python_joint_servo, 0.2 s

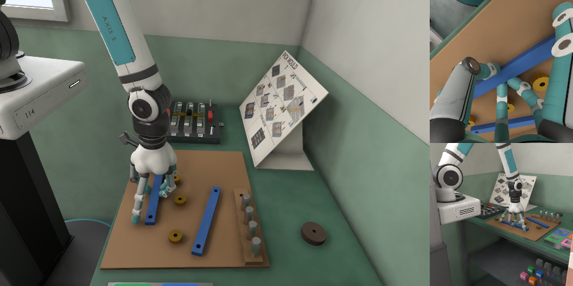R joints 8 30 130 0 20 -16, 443 -55 21, -1 0 -100, 99 14 -1, 19, tips 0 -17 145, 97 -31 141, 9 15 145, -9 15 145, -97 -32 142. Torso joints 707. Base. Camera 601 -517 502, -3 83 -56, 99 9 8
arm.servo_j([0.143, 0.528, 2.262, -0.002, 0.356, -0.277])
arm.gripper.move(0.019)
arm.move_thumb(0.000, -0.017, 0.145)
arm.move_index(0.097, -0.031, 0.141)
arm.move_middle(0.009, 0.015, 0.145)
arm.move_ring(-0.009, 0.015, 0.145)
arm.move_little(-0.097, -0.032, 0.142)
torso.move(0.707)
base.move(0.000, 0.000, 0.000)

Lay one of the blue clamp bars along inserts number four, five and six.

arm.servo_j([0.138, 0.485, 2.273, -0.003, 0.387, -0.264])
arm.gripper.move(0.005)
arm.move_thumb(0.000, 0.004, 0.131)
arm.move_index(0.091, -0.029, 0.144)
arm.move_middle(0.000, -0.002, 0.134)
arm.move_ring(-0.001, -0.001, 0.135)
arm.move_little(-0.093, -0.030, 0.143)
